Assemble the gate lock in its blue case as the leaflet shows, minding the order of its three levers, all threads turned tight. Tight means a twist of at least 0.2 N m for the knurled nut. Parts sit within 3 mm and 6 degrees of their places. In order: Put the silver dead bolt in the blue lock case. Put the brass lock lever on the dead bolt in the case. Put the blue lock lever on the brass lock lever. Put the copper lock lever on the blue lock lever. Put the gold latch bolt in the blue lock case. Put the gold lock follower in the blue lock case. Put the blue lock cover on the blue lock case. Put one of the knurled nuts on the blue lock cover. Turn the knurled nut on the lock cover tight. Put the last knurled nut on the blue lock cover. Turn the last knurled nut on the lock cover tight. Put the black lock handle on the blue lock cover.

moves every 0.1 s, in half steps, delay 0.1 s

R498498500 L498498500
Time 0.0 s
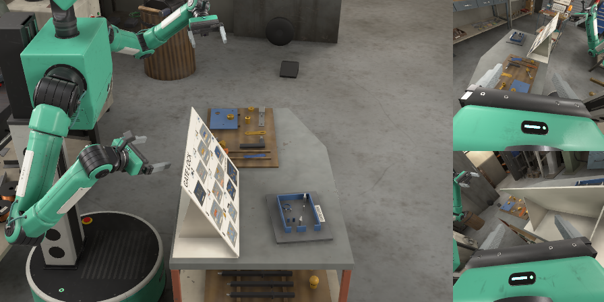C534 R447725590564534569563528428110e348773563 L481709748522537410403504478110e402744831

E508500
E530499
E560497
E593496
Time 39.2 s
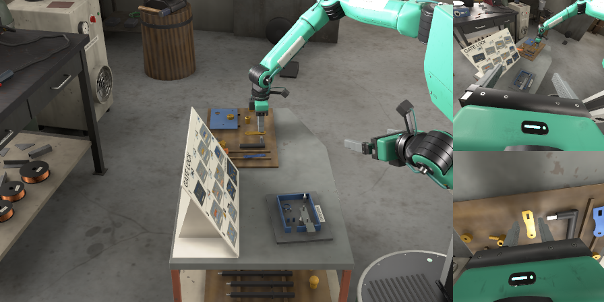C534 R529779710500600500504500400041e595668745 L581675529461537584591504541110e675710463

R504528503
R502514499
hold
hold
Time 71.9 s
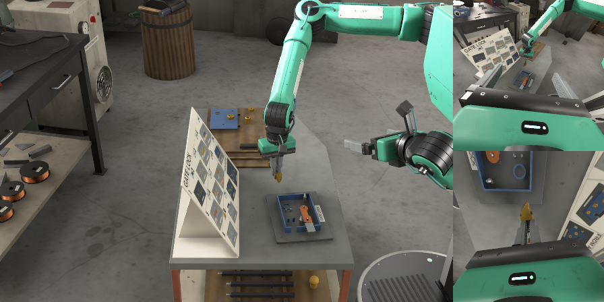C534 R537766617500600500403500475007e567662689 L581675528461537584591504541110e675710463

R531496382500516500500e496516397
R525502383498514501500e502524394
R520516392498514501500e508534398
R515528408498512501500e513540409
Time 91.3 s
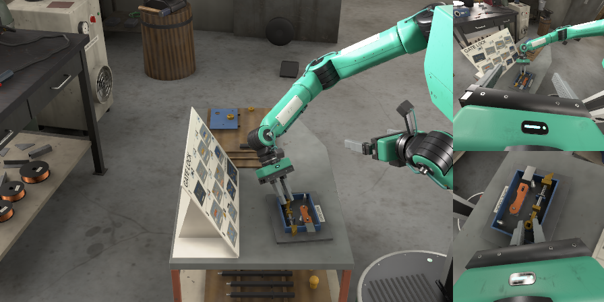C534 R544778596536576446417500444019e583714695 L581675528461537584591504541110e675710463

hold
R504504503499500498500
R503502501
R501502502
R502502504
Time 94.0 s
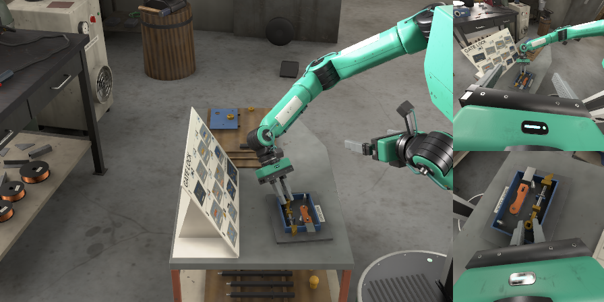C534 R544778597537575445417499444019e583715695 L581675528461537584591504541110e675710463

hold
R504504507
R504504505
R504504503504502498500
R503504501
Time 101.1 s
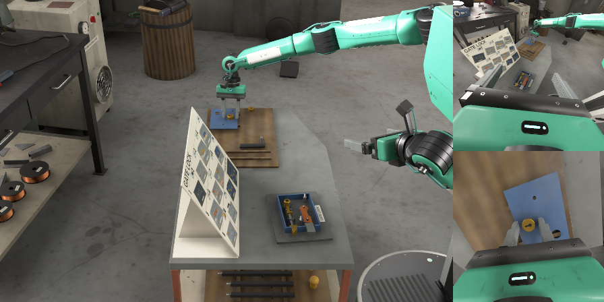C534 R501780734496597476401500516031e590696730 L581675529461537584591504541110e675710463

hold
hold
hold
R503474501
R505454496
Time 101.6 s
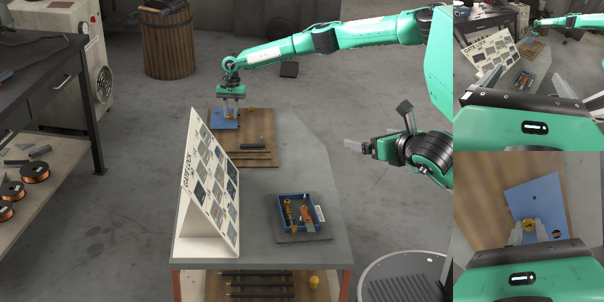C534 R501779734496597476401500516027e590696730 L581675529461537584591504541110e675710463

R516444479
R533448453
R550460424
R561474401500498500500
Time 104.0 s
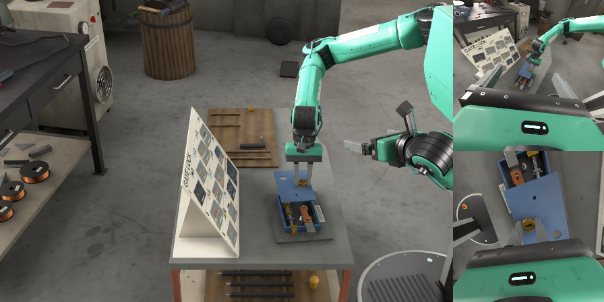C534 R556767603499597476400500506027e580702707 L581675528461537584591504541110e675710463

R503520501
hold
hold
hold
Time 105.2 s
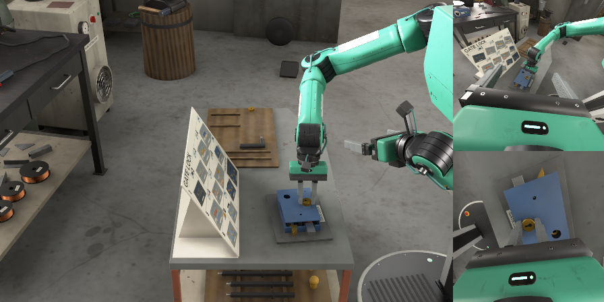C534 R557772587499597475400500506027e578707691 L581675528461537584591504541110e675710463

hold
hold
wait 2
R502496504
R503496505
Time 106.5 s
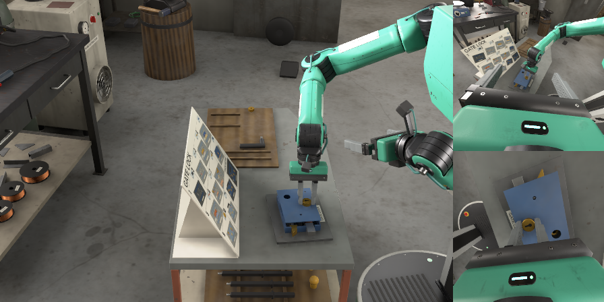C534 R557772587498597475400499506027e578707691 L581675528461537584591504541110e675710463

R504502503
R501500502
R501502502
R502506504
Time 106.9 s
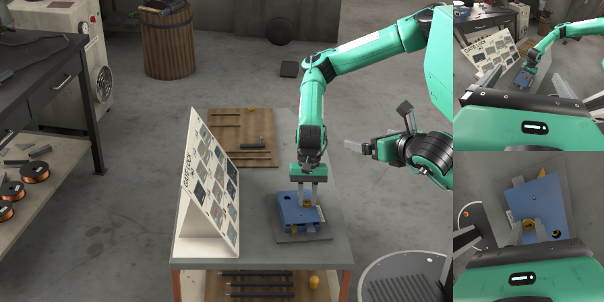C534 R557773587498597475400499506027e578708691 L581675528461537584591504541110e675710463

R502506504
R501506502
R501506502
R502506504
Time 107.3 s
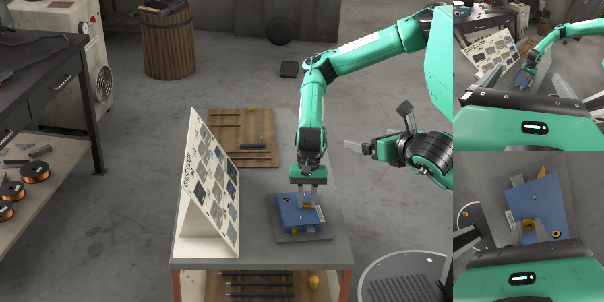C534 R557775587498597475400499506027e579709690 L581675528461537584591504541110e675710463

R502506504
R501496502500500500500
R502496504499500498500
hold
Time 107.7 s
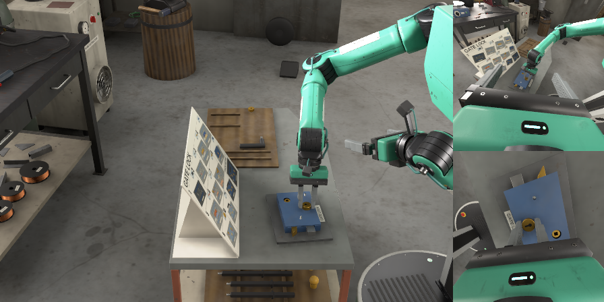C534 R557776587496597476400498506027e579709690 L581675528461537584591504541110e675710463

hold
hold
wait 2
R502494504
R502492504499500498500
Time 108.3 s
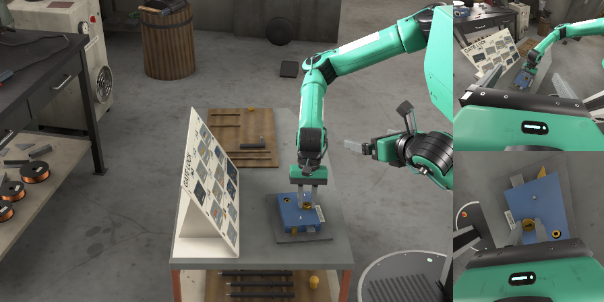C534 R557776587497597475400499506027e579709691 L581675528461537584591504541110e675710463

R502492504497500499500
R500492504497502499500
R500496504
R502502504
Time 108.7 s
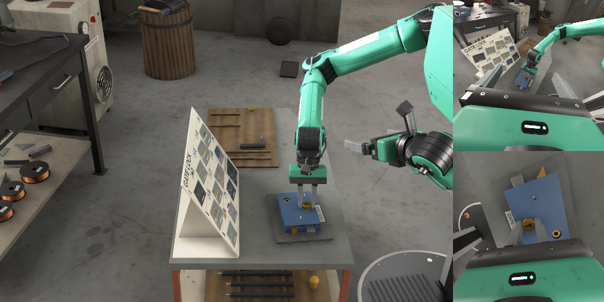C534 R557775587499596473400501507027e579709692 L581675528461537584591504541110e675710463

R502506504
R502508504
R501496502500500500500
R502494504499500498500
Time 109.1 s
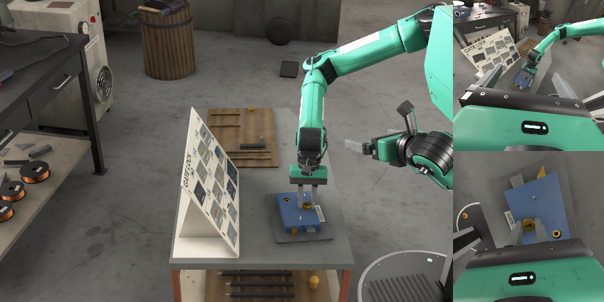C534 R557776587497597474400499507027e579709691 L582675528461537584591504541110e675710463

hold
hold
hold
hold
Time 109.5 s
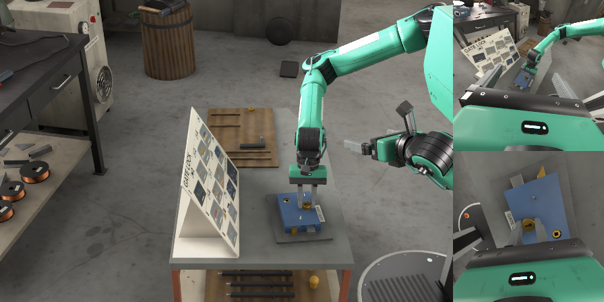C534 R557776587498596474400500507027e579709691 L581675528461537584591504541110e675710463

hold
R502492504
R500490504498500501500
R500490504496500500500
R501492506496502500500
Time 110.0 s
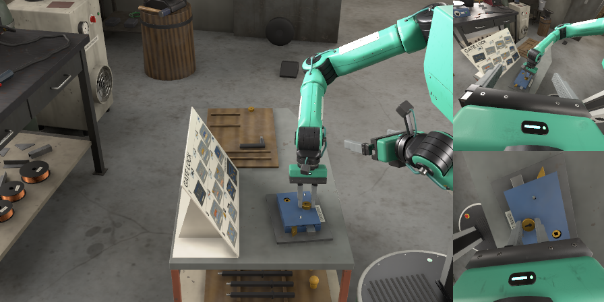C534 R557775587499596472400500507027e579709692 L581675528461537584591504541110e675710463

R501498506
R503502505498500501500
R503504505
R500504504
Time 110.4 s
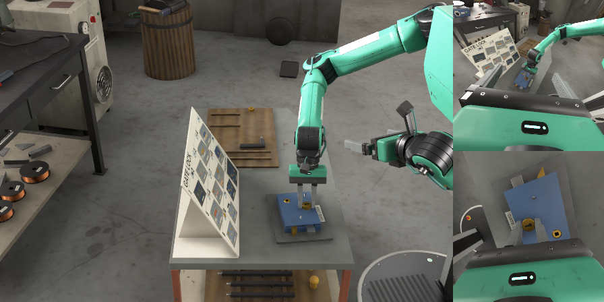C534 R558776587499595470400501507027e580710693 L581675528461537584591504541110e675710463

R500504504
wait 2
R501500506
R502500508
R501498511
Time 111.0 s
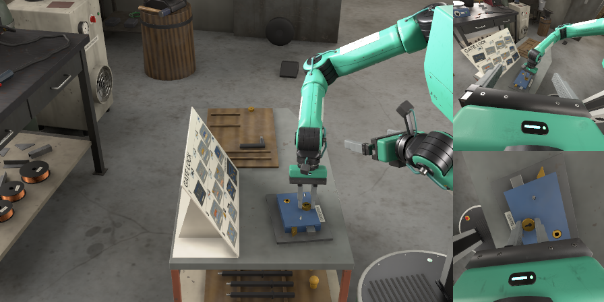C534 R557776587498595470400500508027e580710693 L581675528461537584591504541110e675710463

R501500515
hold
R500504513503500496510
R500504513504500498509
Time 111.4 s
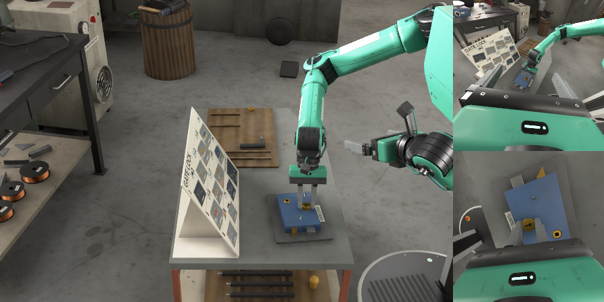C534 R557776587498595469400500507027e580711694 L581675528461537584591504541110e675710463

hold
hold
R502500504
R502480504
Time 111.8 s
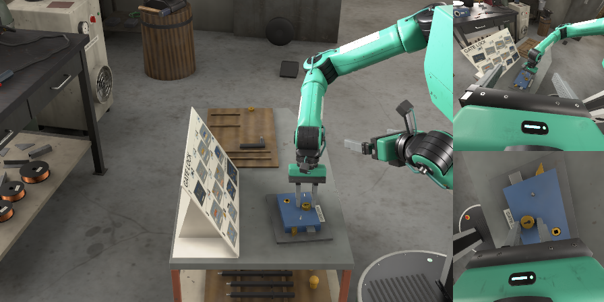C534 R557776589498596471400500507036e580710694 L581675528461537584591504541110e675710463

R501456511500500500506
R493446541494500505500
R486450576487500511500
R481466605479500526500
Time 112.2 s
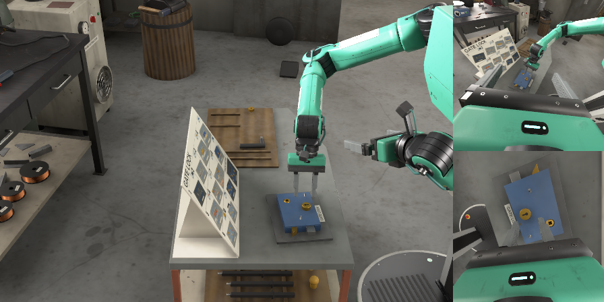C534 R556767595496595468400498508042e580707700 L581675528461537584591504541110e675710463

R478482618473502540500
R476494623472504547500
R476498623479504548500
R477500625494502538500
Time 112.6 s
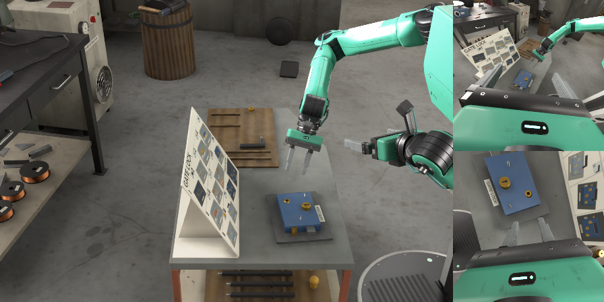C534 R550764621468582452405470512042e594705730 L581675529461537584591504541110e675710463

R477504630509500527500e564458580
R472504629517502521500e551450567
R473504631518502518500e551452558
R475504630519502515500e550454551
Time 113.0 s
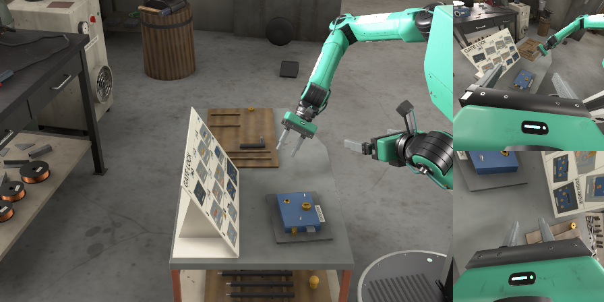C534 R545764649451576458414450509042e610697750 L581675528461537584591504541110e675710463

R473502631520502514500
R472502630520500514500
R475504630521500512500
R475504630521502510500
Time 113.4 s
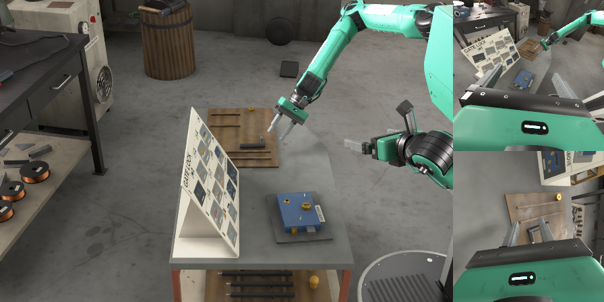C534 R539765679443576470420440501042e622687761 L581675529461537584591504541110e675710463

R475504630521502510500
R473502631522500509500
R473502627520500504500
R478502609519500489500
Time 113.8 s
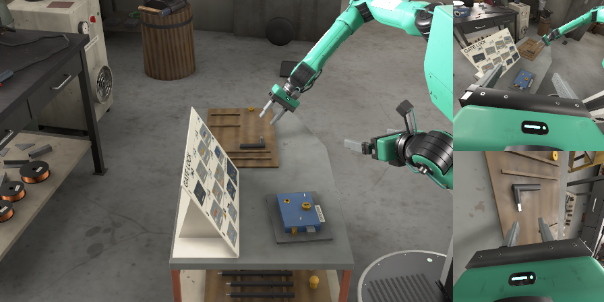C534 R533766708438576482424436491042e630679766 L581675529461537584591504541110e675710463

R482502591518500473500
R482500582517498463500
R481506592518496446500
R479510602515494430500
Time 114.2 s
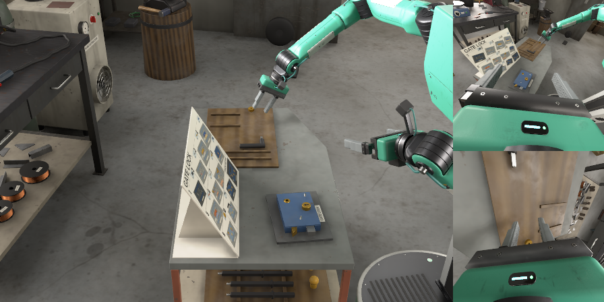C534 R528767730457590493411457483042e629676766 L581675529461537584591504541110e675710463

R479520602510492435500
R481534596507494450500
R491544567504496471500
R498544528
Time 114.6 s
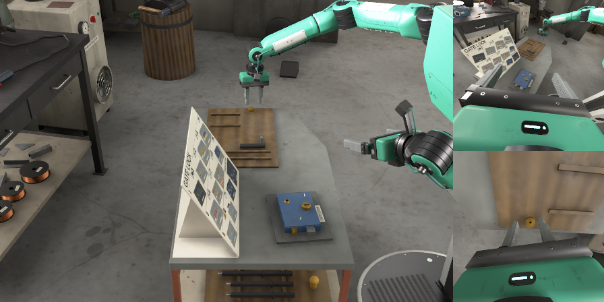C534 R523773751499600498403498478042e612682756 L581675529461537584591504541110e675710463

R504530507
hold
hold
hold
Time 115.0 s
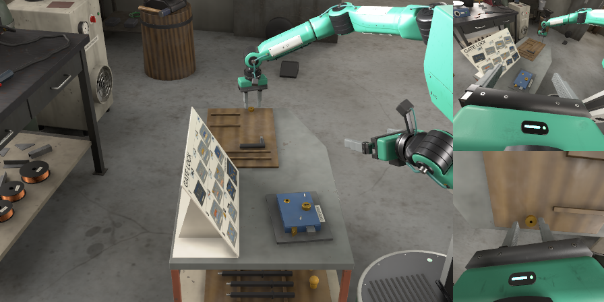C534 R523779753500600498403500477042e608686753 L581675529461537584591504541110e675710463

hold
hold
hold
R503498496
hold
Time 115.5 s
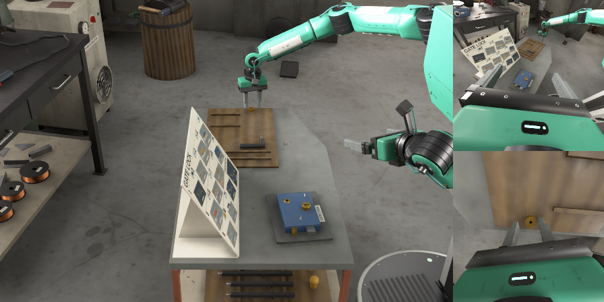C534 R523779753500600499403500477042e608686752 L581675529461537584591504541110e675710463

hold
R497504499
R494512501503500501500
R496516500
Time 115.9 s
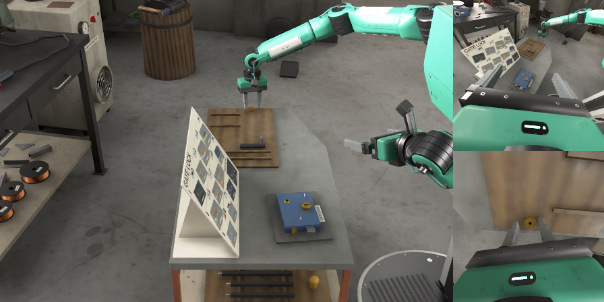C534 R523780753500600499403500477042e608687752 L581675529461537584591504541110e675710463

R500514500
R502508499
hold
hold
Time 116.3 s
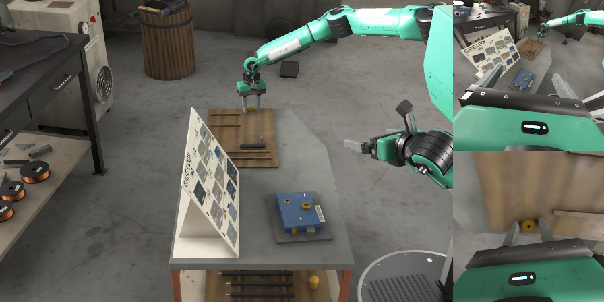C534 R522783753500600500403500477042e606688750 L581675529461537584591504541110e675710463

R502496499500500500472
hold
hold
hold
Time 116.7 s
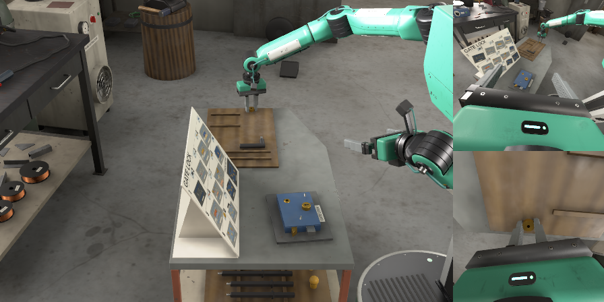C534 R522783753500600500403500477023e606688750 L581675529461537584591504541110e675710463

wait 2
R502474499
R503450492500498500500
R509442460500488500500
R517448421500476500500
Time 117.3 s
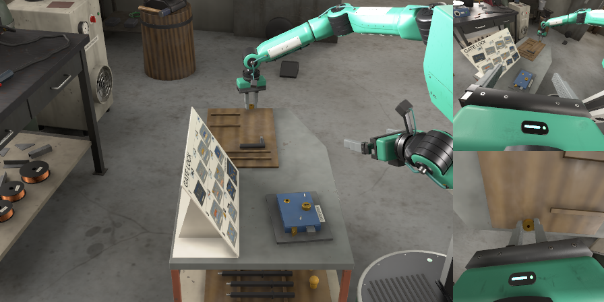C534 R522778752500600500403500477023e608686752 L581675529461537584591504541110e675710463

R521462394500468500500
R523474379500462500500
R522484373499456498500
R524488372499454498500
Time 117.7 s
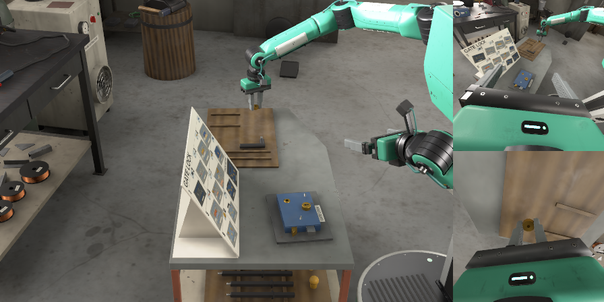C534 R526769730500600500411500455023e610682755 L581675529461537584591504541110e675710463

R525490374498452501500e469500477
R525490374498450501500
R523490375499450498500
R523492375500448500500
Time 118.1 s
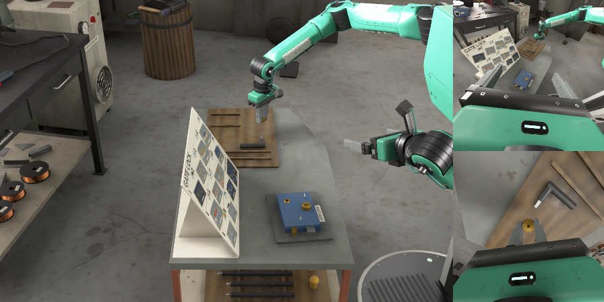C534 R531767702500600500434500425023e604682750 L581675529461537584591504541110e675710463

R523492375498446501500
R524492377500446500500
R523490375500446500500
R522490373500446500500
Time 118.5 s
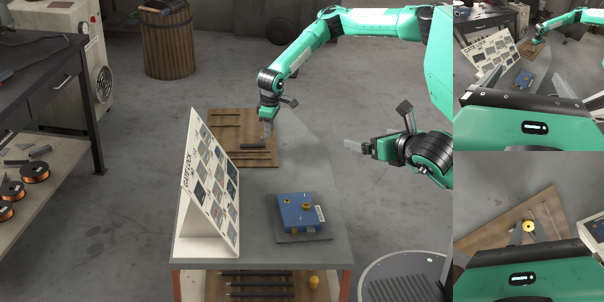C534 R535766674500600500469500405023e595686741 L581675529461537584591504541110e675710463

R523492375500446500500
R524492377498444501500e448506421
R524490377498446501500
R523490375500448500500
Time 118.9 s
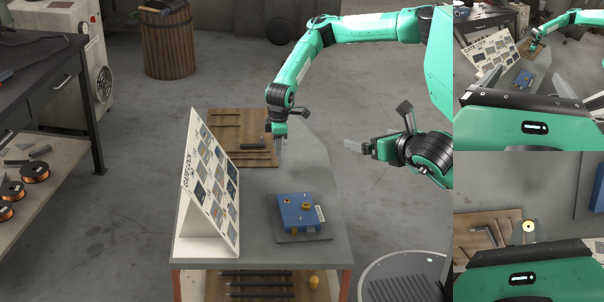C534 R540765646500600501512501401023e583688725 L581675528461537584591504541110e675710463

R524492377500448500500
R524492377498450501500
R522490378498452501500
R523492375500452500500
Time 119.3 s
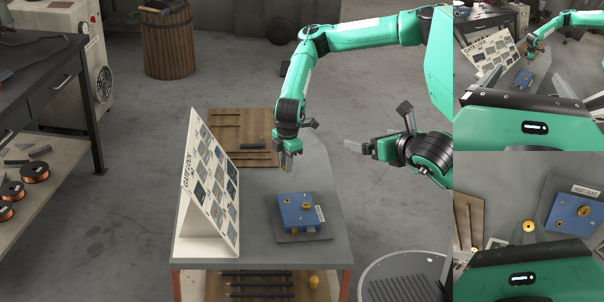C534 R545763618500600500549500413023e574689704 L581675528461537584591504541110e675710463

R523496375500456500500
R523502379498458501500
R522514387498462501500
R520528401498470501500
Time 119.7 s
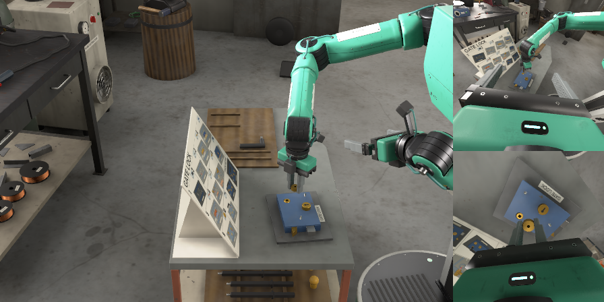C534 R549763590500600501576500435023e570690678 L581675528461537584591504541110e675710463

R513538440498484501500
R505538482498494501500
R500524504
hold
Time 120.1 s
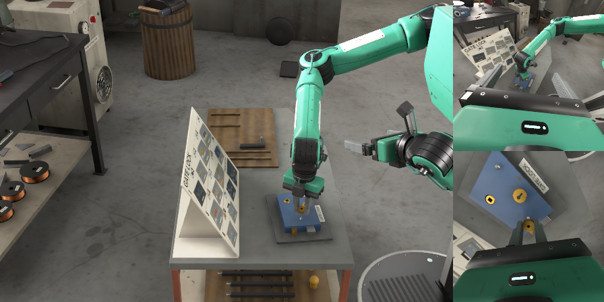C534 R552771575500600501585500448023e571694663 L581675528461537584591504541110e675710463

hold
hold
hold
R501498502
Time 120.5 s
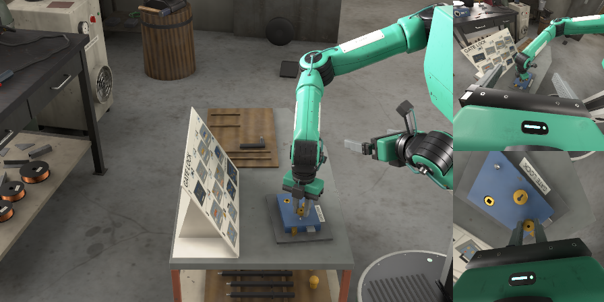C534 R552772575500600500585500448023e572695663 L581675528461537584591504541110e675710463

R501500502
R503502501502500499500
R503504501
R503504501
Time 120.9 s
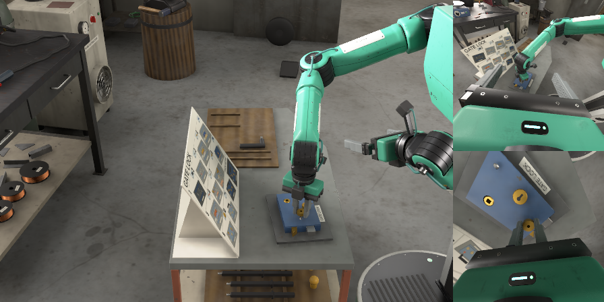C534 R552772575500600501585500447023e572695663 L581675528461537584591504541110e675710463

R503504501
R501504502
R501504502
R501508502
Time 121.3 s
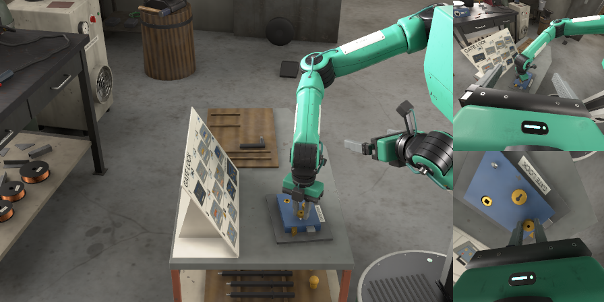C534 R552774575500600501585500448023e572696662 L581675528461537584591504541110e675710463

R502508504
R501504502
hold
hold
hold
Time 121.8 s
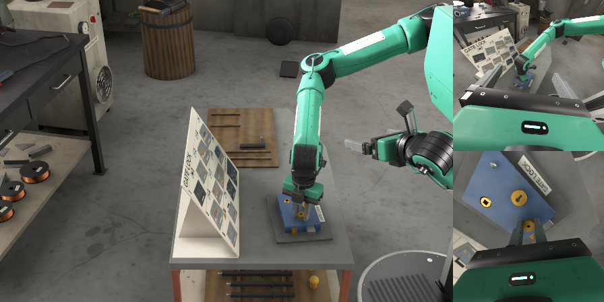C534 R552775575500600501585500448023e572696662 L581675528461537584591504541110e675710463

R501502502500548500500
R501502502500594500500
R501500502500610500500
R501500502500612500500
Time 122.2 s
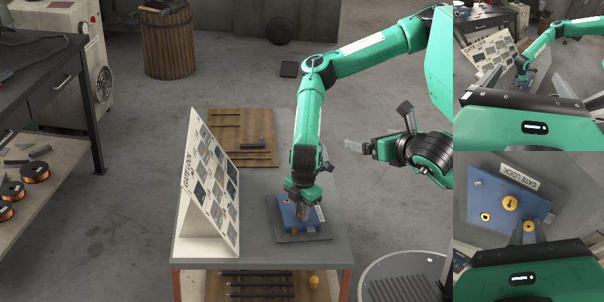C534 R552775575501600501562500422023e573698662 L581675528461537584591504541110e675710463

R501500502500612500500
R501500502500610500500e513530498
R500500500500612500500
R500500500500612500500
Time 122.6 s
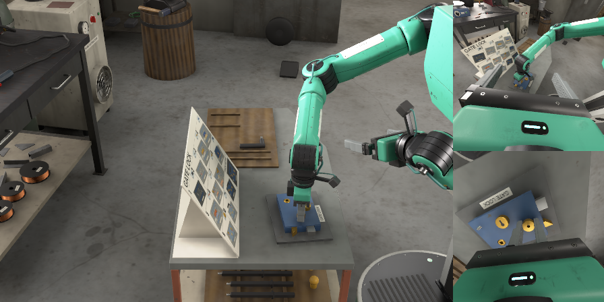C534 R552775575501600500472500404023e575702663 L581675528461537584591504541110e675710463

R500500500500612500500
R500500500500612500500
R500500500499612498500
R500500500499612498500
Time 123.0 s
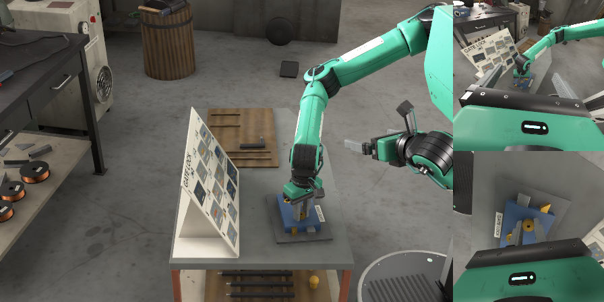C534 R552775575500600499410500457023e577707664 L581675528461537584591504541110e675710463

R500500500502612499500
R500500500502610499500e518530491
R500500500500612500500
R500500500500612500500
